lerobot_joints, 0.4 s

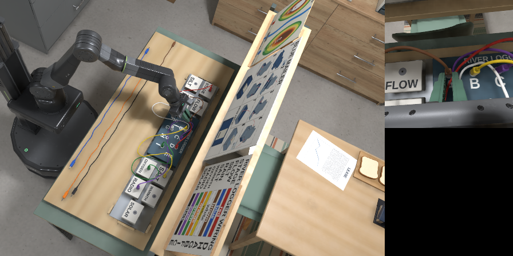R joints -20 40 65 -18 42 31, 753 140 82, 58 -1 -81, -1 -100 0, 11. Torso joints 305. Base. Camera 859 -644 1667, -4 43 -90, 90 41 16
{"j1.pos": -20.2, "j2.pos": 39.9, "j3.pos": 65.4, "j4.pos": -18.0, "j5.pos": 42.3, "j6.pos": 30.7, "grip.pos": 10, "t1.pos": 305.1, "forward.pos": 0.0, "left.pos": 0.0, "turn_left.pos": 0.0}

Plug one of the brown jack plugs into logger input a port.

{"j1.pos": -20.1, "j2.pos": 40.8, "j3.pos": 66.4, "j4.pos": -18.3, "j5.pos": 40.8, "j6.pos": 31.3, "grip.pos": 0, "t1.pos": 304.5, "forward.pos": 0.0, "left.pos": -0.1, "turn_left.pos": 0.0}
